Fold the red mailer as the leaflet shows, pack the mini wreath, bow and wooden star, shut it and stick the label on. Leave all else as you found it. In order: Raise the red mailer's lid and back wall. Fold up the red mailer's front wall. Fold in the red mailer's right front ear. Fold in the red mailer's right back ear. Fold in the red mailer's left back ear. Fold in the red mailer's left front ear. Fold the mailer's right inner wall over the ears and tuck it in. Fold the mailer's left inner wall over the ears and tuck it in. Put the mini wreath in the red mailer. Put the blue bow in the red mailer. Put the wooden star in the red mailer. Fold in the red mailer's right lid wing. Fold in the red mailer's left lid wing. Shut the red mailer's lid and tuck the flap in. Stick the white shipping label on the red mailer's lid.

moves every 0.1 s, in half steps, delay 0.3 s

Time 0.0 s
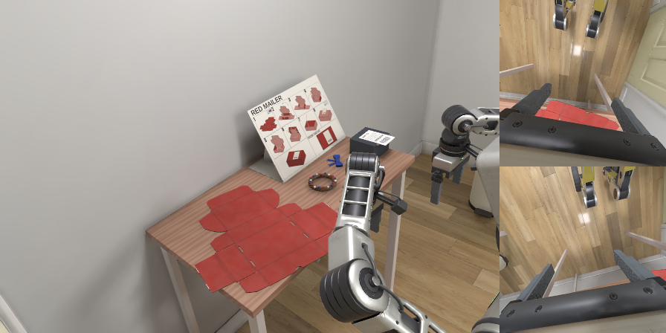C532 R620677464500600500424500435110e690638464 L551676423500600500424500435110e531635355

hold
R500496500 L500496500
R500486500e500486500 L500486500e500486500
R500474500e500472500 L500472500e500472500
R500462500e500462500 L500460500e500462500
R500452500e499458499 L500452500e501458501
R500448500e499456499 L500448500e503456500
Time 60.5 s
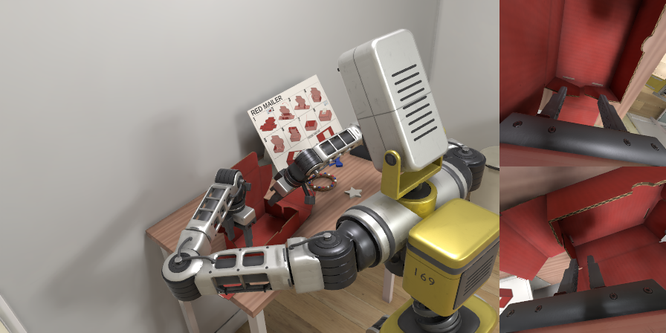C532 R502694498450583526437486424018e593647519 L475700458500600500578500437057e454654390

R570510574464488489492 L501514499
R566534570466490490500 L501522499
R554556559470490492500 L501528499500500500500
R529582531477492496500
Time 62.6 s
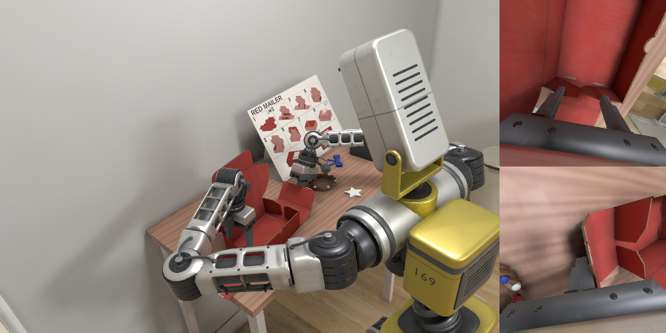C532 R520713517466587464445451432000e610663521 L474699458499600500578501437066e454654390

hold
hold
hold
R488482492503502503510
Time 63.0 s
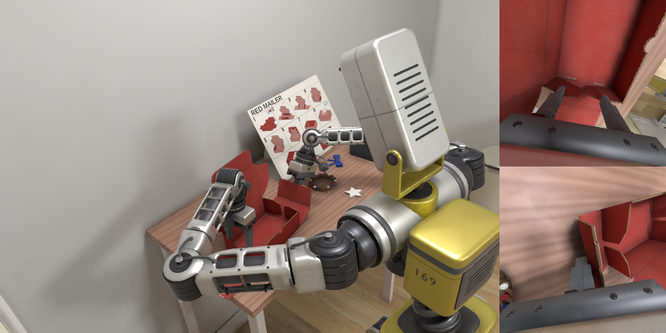C532 R518708514464587465445450433000e609662521 L474699458498600501578502437065e454654390

R479464481505504507518
R470458470503506511500
R467468471505508512518 L501532499
R465478474508510515500
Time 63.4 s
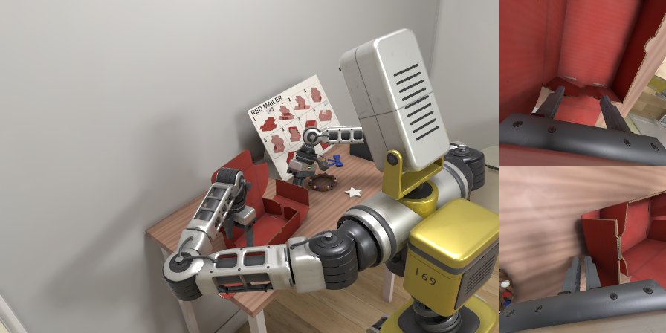C532 R518705513462586467445450433018e609661522 L474699458499600500578501437067e454654390

R463484475511512518512
R463490475515514516500
R463494475521514513506e489482501
R465496476526512507500
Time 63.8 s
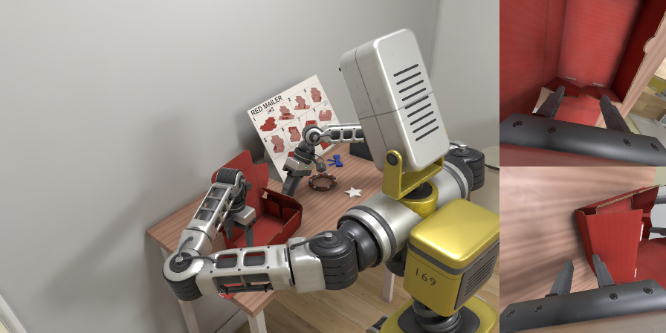C532 R511699507452584474446448433048e609659522 L474699458498600501578502437065e454654390

R469498480531510501500
R469502483535510500500
R472510486538510497500
R474518487537508495500
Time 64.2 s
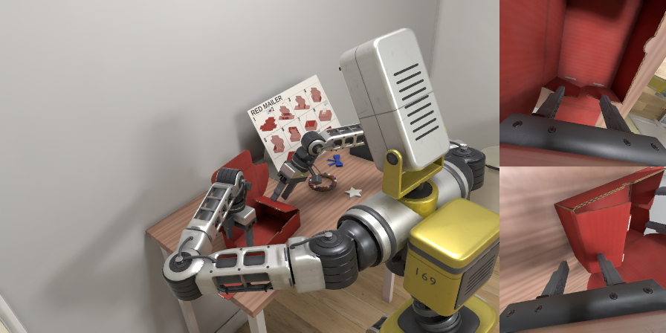C532 R504697501443582493444455430053e606655522 L474699458498600501578502437065e454654390

R475524491534504495489
R484536499531504493500
R498544509529504491484
R500552508525500490500
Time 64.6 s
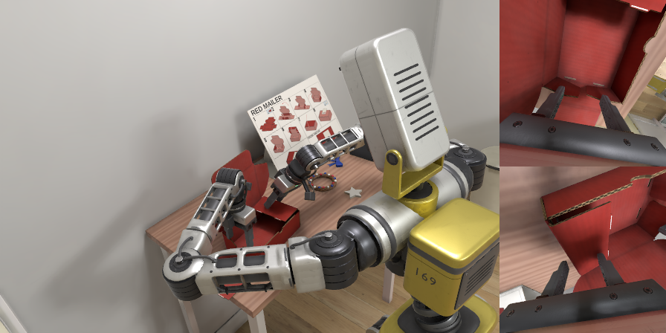C532 R499699498445581519439476424054e595651519 L474699458498600501578502437065e454654390

R502554507519498490486
R503538511510500492500
R503534503500498494477
R505528507
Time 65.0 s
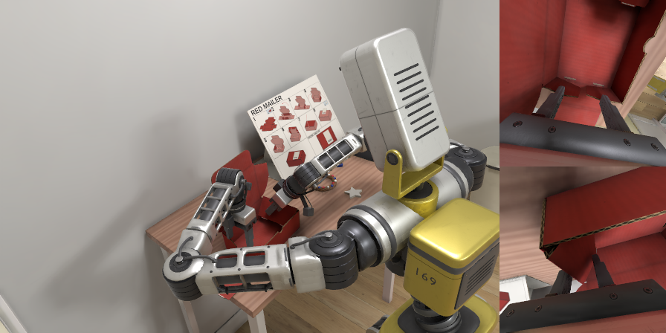C532 R499704499449578536437495423035e588651516 L474699458498600501578502437065e454654390

R505526507
hold
hold
hold
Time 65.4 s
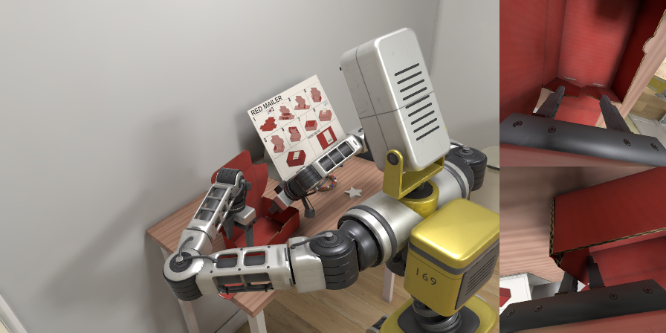C532 R500706501449577539438499422016e588651516 L474699458499600501578502438065e454654390

hold
hold
hold
hold
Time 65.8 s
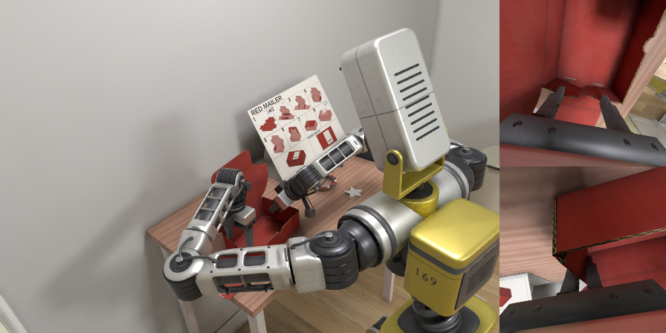C532 R500706501449577539438499422012e588651517 L474699458499600501578502438065e454654390

hold
hold
hold
R500526500
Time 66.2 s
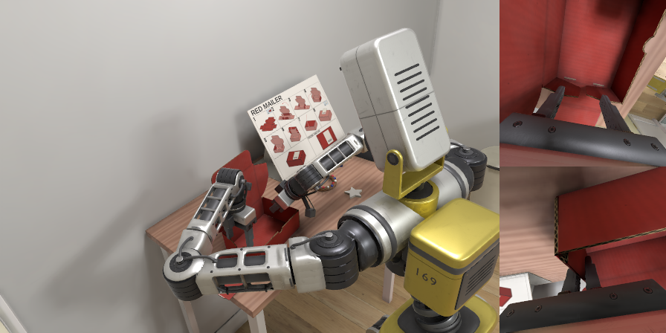C532 R500706501449577539438499422010e588651517 L474699458498600501578502438065e454654390

hold
hold
hold
hold
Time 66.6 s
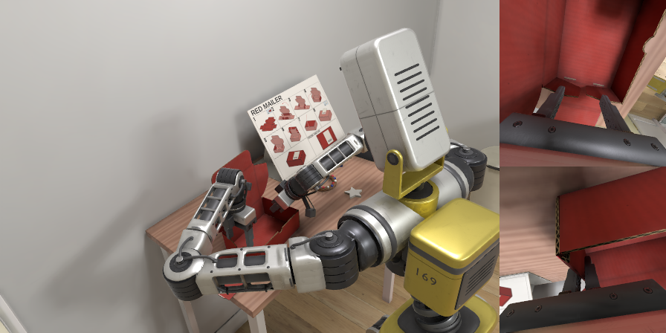C532 R500706502450577540438500422008e588651517 L474699458498600501578502438065e454654390

hold
hold
hold
hold
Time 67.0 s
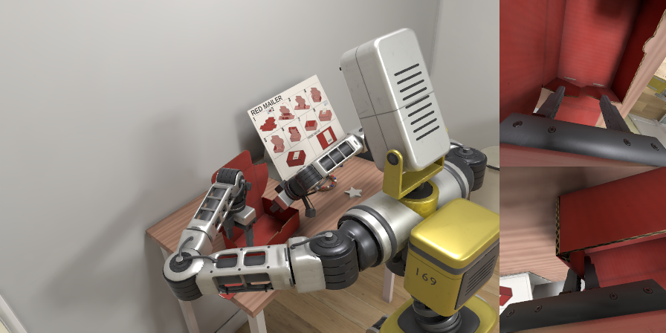C532 R501706502450577540438500422008e588651517 L474699458498600501578502438065e454654390

R497530500496500496509
R494538500
R494546500496500496509
R494556500
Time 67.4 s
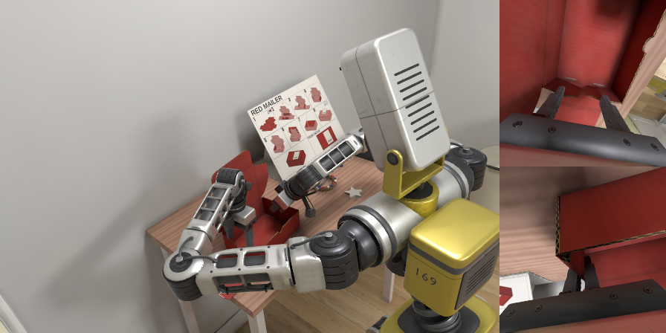C532 R501706502450577540438500422008e588651517 L474699458498600501578502438065e454654390

R494560500496498496509
R496558499
R497546500494500495509
R497546500
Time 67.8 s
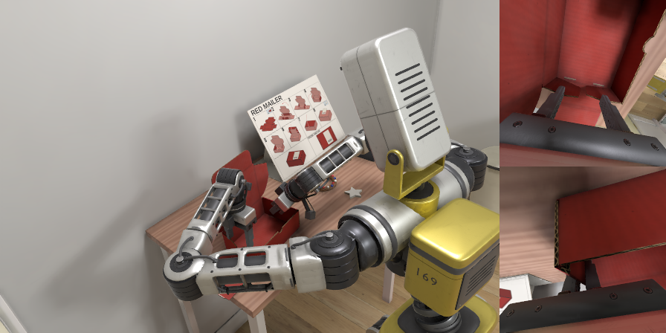C532 R500708502450576540438500422010e588652516 L474699458498600501578502438065e454654390

hold
hold
R496540502
R496542502
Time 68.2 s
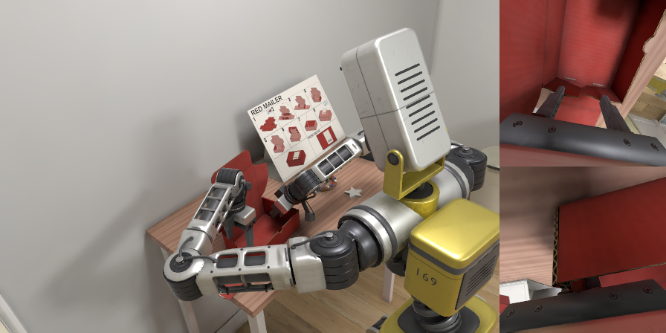C532 R500711502451578539438500422010e588654516 L474699458499600501578502438065e454654390

hold
R496542502
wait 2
R497538503506498497511 L501532499497502497496
R497536506510498492500 L501532499497502497492
R499534507512500492500
R498532509514500494500 L497528500
hold
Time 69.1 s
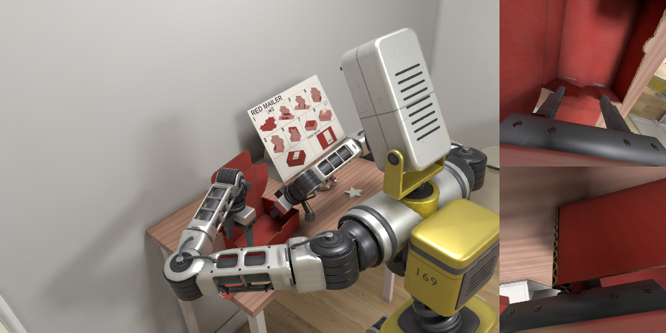C532 R500711502452579539438501421022e587654516 L474699458499600501578502437061e454654390

R496532507
hold
hold
R494528503499504507491 L499502499
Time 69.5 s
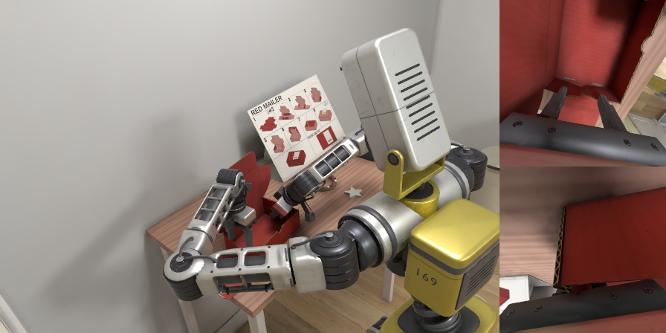C532 R501712502456579542440509421021e585652515 L475700458499600500578501437057e454655390

R492526500493504510479 L497476494501504501522
R493522502495504509500 L489466471512528516500
R496522504502502504500 L477472445520556532526
L469488439511576526500
L463502448497584516503
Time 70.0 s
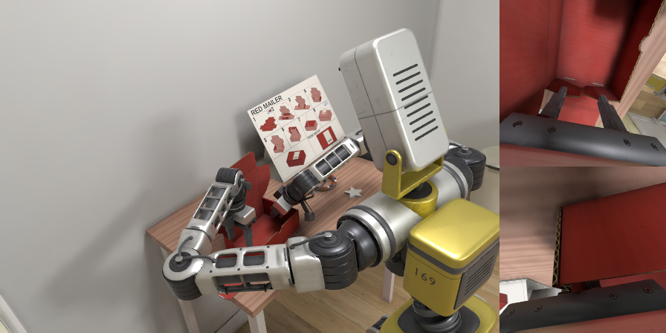C532 R500712502454579539439504421010e587653516 L475699458500600500578500437057e453654390

L461512460488586508500
L461518462486588504500
L466526469486588498500
L469538475485588492500
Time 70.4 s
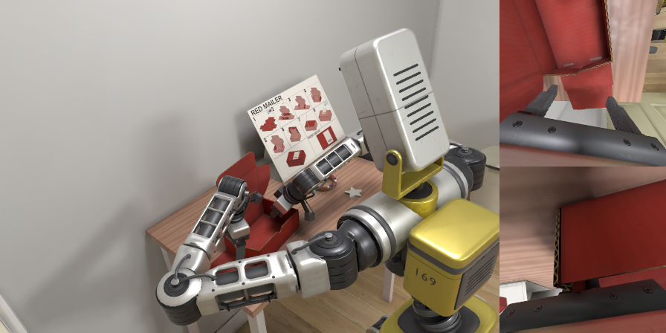C532 R500712501452580537439501421008e587653516 L469694446485598513535517408089e454651371

L471554482484586488500
L475568486485578487500
L486570495492550490500
L496560502498520496500
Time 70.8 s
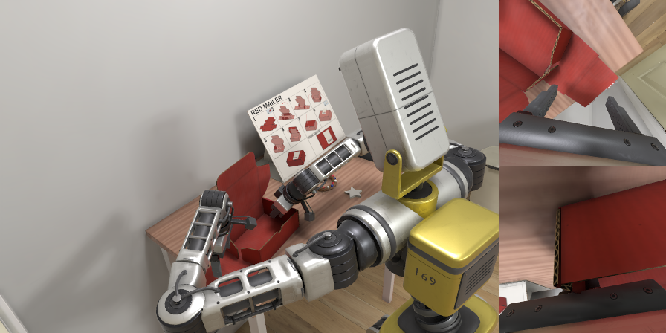C532 R500712501452580537439501421008e587653516 L462699439494599510472508404089e457651362

L500538503
hold
hold
hold
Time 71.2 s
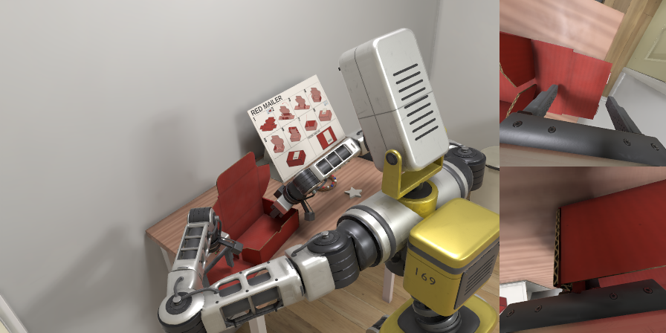C532 R500712501452580537439501421008e587653516 L459712437504600504439505421089e457654363

hold
hold
L500502500
hold
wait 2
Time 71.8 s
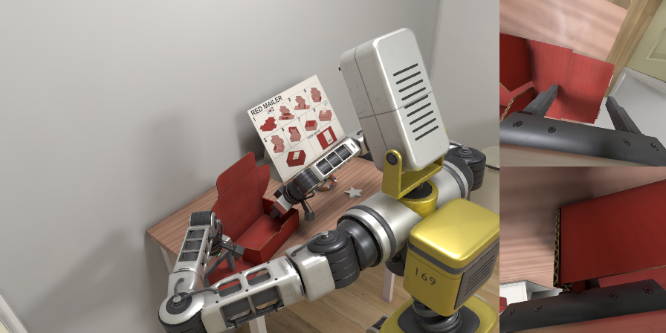C532 R500712501452580537439501421008e587653516 L459714437503600504439505421089e457654363

L497510500497500500500
L496516502
L500514506
L505508510
L506506511
